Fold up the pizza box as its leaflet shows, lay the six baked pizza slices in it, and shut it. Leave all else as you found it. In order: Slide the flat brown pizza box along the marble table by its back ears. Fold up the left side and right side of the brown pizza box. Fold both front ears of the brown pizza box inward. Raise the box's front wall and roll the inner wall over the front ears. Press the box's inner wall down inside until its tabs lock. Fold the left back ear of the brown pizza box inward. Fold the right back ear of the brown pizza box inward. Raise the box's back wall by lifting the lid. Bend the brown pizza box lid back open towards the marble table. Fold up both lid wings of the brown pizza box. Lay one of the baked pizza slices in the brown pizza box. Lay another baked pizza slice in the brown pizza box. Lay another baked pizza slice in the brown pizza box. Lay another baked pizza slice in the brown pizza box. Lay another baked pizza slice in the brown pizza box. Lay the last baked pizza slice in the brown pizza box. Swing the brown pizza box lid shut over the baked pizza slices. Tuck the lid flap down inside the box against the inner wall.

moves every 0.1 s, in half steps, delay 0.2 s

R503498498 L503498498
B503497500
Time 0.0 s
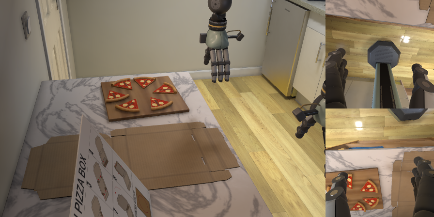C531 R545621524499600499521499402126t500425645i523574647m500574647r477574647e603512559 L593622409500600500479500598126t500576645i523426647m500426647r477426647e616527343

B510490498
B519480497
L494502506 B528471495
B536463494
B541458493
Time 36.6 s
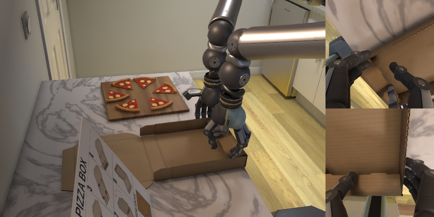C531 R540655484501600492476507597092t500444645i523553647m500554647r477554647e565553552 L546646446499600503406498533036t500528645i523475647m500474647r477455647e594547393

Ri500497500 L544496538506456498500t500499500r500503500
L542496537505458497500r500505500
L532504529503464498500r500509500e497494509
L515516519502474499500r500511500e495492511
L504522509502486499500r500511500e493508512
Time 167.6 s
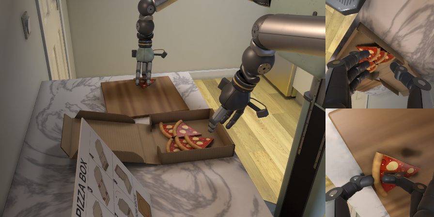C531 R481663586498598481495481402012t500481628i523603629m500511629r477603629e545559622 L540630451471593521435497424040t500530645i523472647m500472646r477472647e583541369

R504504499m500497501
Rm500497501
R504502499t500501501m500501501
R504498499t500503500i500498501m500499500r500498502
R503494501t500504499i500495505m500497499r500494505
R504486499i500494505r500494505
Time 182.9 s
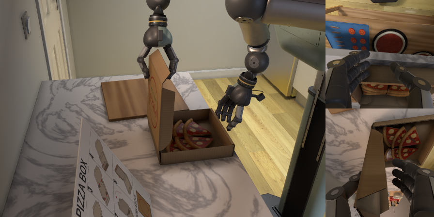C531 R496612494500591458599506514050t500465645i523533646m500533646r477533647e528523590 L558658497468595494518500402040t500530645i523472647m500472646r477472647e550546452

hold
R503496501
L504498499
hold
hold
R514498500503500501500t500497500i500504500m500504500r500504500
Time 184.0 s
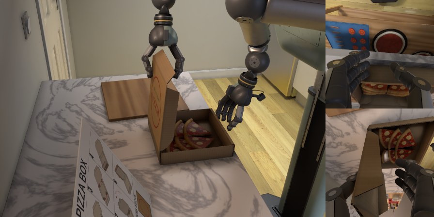C531 R501612494500592461599506514066t500456645i523541647m500541647r477541647e528521590 L558658497468595494518500402040t500530645i523472647m500472646r477472647e550546452

R552492502529496486500t500486498i500508500m500508500e500464435
R565488500542492472500t500491499e499456397
R565488500536492464500t500496499
R554492502522496461500t500501500
R532496505509500474500t500504501
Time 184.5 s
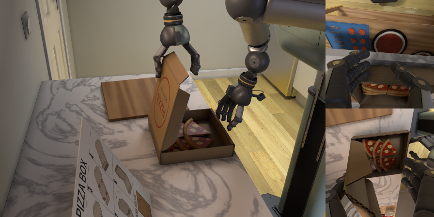C531 R514611496515598484598488518101t500435643i523553647m500553647r477553647e529514578 L558658497468595494518500402040t500530645i523472647m500472646r477472647e550546452

R512498504503500491500t500506501
R504498502t500507501
Rt500507501 Lr500499500
Rt500507501
Rt500507501
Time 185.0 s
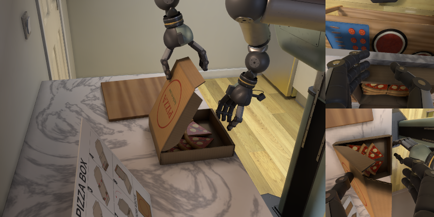C531 R520610497529595491595472517097t500438644i523554647m500554647r477553647e528514571 L558658497468595494518500402040t500530645i523472647m500472646r477473647e550546452

R502500499t500507501
R502502499t500506501
Rt500505501
hold
R504498499
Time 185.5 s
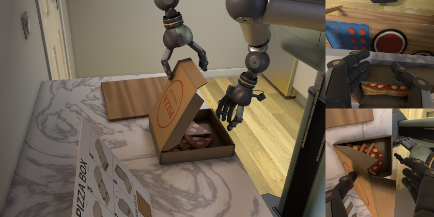C531 R520611497529595491595472517091t500445645i523554647m500554647r477553647e528515571 L558658497468595494518500402040t500530645i523472647m500472646r477472646e550546452

hold
R516502502503500486500
R535512505507500464500t500502500
R542536505509500456500t500501500
R537566504507500464500
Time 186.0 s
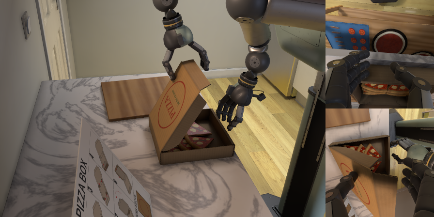C531 R522611497537593492592465517090t500446645i523554647m500554647r477553647e527515570 L558658497468595494518500402040t500530645i523472647m500472646r477472646e550546452

R520578501504500481500
R496570498500500500500t500499500
R475554495497500509500
R459548493498500511500
R442546488498500511500t500498500
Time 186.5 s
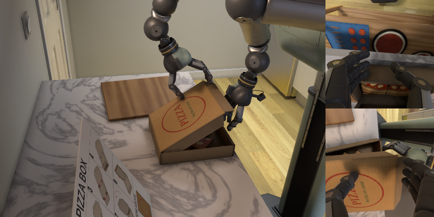C531 R526628498554584496584447516089t500447645i523554647m500554647r477553647e521529563 L558658497468595494517500402040t500530645i523472647m500472646r477472646e550546452

R428550483499500510500
R416550482e494546430
R410542481503498501500e500560403
R418540482504498499500e508568393
R436546483
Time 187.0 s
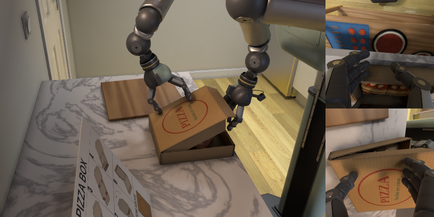C531 R507641494548587496587453516091t500445645i523554647m500554647r477553647e519537552 L558658497468595494518500402040t500530645i523472647m500472646r477472646e550546452

R469540490502500503500
R509526499
R525510505 L508492504501498494500r500501500
R518502505i500498501 L521482510503498486500
L526472509505500475500
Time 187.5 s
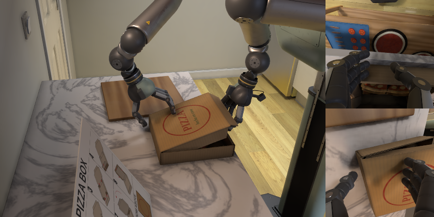C531 R497651492548587498587452516091t500445645i523555646m500554647r477553647e521550535 L558658496468595494518500402040t500530645i523472647m500472646r477471647e550546452

Ri500499500 L516468502507500464500
Ri500499500 L506466498508500458500
L502468499507500459500
L501476502506500469500
L502488503
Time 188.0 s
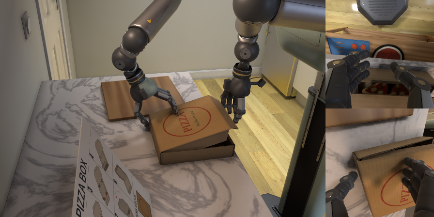C531 R498651492548588498587453516091t500445645i523554647m500554647r477553647e520550537 L562651498497600500518500402040t500530645i523472647m500472646r477472647e552543438

L504496502
hold
Ri500499500
hold
hold
R504498502 L500500500
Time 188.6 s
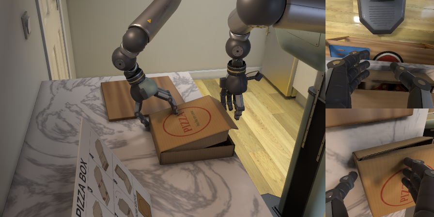C531 R498651492548588498587453516091t500445645i523554647m500554647r477553647e520549537 L563648498507600501518500402040t500530645i523472647m500472646r477472647e553543432

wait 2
L503500501
hold
R503500501500498500500 L501496502
R502500503 L501484504500498500500
R502500503499498503500 L498476504499498503500
L488486501
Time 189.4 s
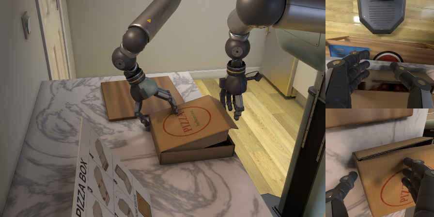C531 R498651492548588498587453516091t500445645i523554647m500554647r477553647e520549537 L562648498506600501518500402040t500530645i523472647m500472646r477472647e553543432

L479502497
L475514495499498503500e500502500
L475518495498498508500
Re499514496 L478516496497500517500
Ri500501500 L483510497497500521500r500499500
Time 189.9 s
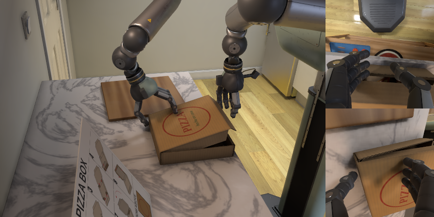C531 R498651493547588499587454517091t500445645i523553646m500554647r477553647e520549537 L558647499505600501519500402040t500530645i523472647m500472646r477472647e553541432

R507502500499500503500 L488506496496498522500
R508504502499500506500 L491506497497498524500
R509508503496500512500 L494504499496498522500
R512512504496500519500i500502501 L497502499496498519500
R512514504494500523500 L501500502498498516500
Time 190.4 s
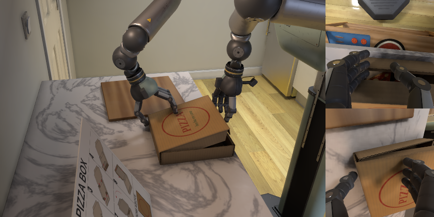C531 R498651493546589499587454517091t500445645i523553646m500554647r477553647e520550538 L554651498487599498519500402040t500530645i523472647m500472646r477472647e552541438

R511512502494500523500i500500501 L503500501499500510500
R507506500497500517500 L502498499499500506500
Ri500499501
hold
hold
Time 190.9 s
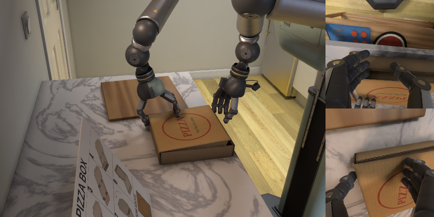C531 R499653493532595496593470519091t500445645i523555646m500554647r477553647e518547550 L554651498477597496519500402040t500530645i523472647m500472646r477472647e551541443

R507504500497502507500i500498501 L511500502499500503500r500501500
R508506502497502509500 L521504503499500506500
R507504500497502509500 L527514504498500511500
R507502500498502508500i500498500 L522522504497500514500
R507502500497500507500 L513526501498500508500
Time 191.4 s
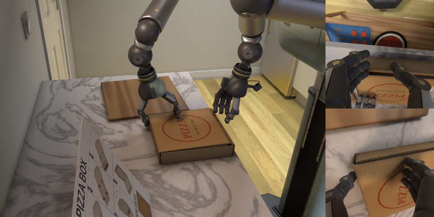C531 R500654493528596495595473518091t500445645i523555647m500554647r477553647e517546552 L556652498475597495519500402040t500530645i523472647m500472646r477472647e551541446

R507502500 L501524497
R507502500499500503500 L499514496499500503500
hold
hold
hold
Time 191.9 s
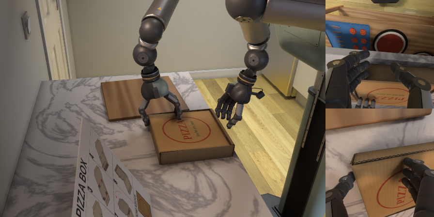C531 R500654493524597494596477518092t500443645i523553647m500554647r477553647e517546555 L558657498468595494519500402040t500530645i523472647m500472646r477472647e550546453

hold
R496494498t500500499i500502500m500502500r500502500 L513486501502500492500t500501500i500499500m500498500r500499500
R491486497t500496500i500506500m500506500r500506500 L522470500504500481500t500504500i500496500m500495500r500495500e504476459
R489474495t500492500i500510500m500509500r500509500 L513446487508500468500t500508500i500492500m500492500r500492500
R493466497i500508500 L495432467510500462500t500511500i500490500m500490500r500489500
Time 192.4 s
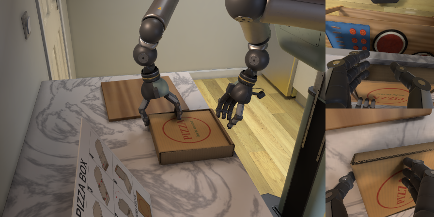C531 R500654494524597494596477518093t500443645i523554647m500554647r477554647e517546555 L559656499470595494518500402040t500530645i523472647m500472647r477472647e550545452

R497456499 L480442438513500469500t500512500i500489500m500489500r500489500
R501448504 L474462414513500484500t500512500i500488500m500488500r500488500
R509448513 L470474402513500491500t500512500i500488500m500488500r500488500
R517450522 L470476402512500492500t500512500i500489500m500489500r500489500
R519452528 L471476406510500493500e572490389
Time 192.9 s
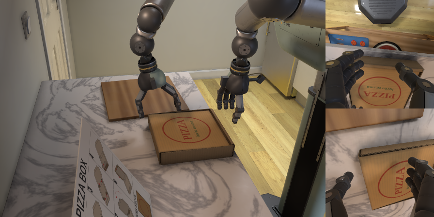C531 R498644494523597494596478518109t500436645i523563647m500563647r477562647e518540557 L557643487495600504519504402067t500543646i523458647m500458647r477458647e558536419

R519454533 L471476406510500493500t500505499
R519458533 L468474406509500492500
R518462527 L469476407509500492500
R513470520 L474480421508500494500
R510478515 L482486440507500496500
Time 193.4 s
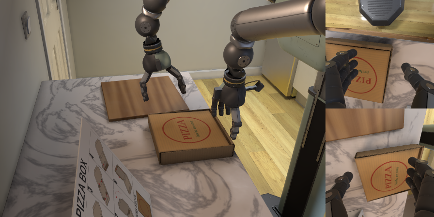C531 R502632501523597494596478518110t500435645i523563647m500563647r477562647e520532567 L548637460502599514519513403089t500554645i523448647m500448647r477447647e578535390

R507488510 L491492468
hold
hold
L502498503
hold
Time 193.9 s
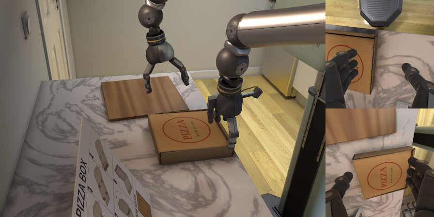C531 R504627504523597494596478518110t500435645i523563647m500563647r477562647e521529571 L544633447505598519520518404089t500555645i523448647m500447647r477447647e587535382

hold
hold
L502498503
hold
hold
hold
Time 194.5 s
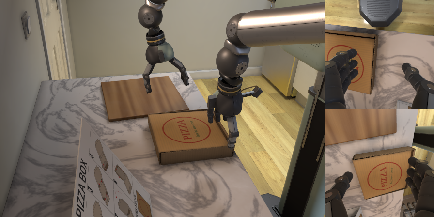C531 R504627504524597494596478518110t500435645i523563647m500563647r477562647e521529571 L544633447505598519520517404089t500555645i523447647m500447647r477447647e587535382

hold
hold
hold
hold
hold
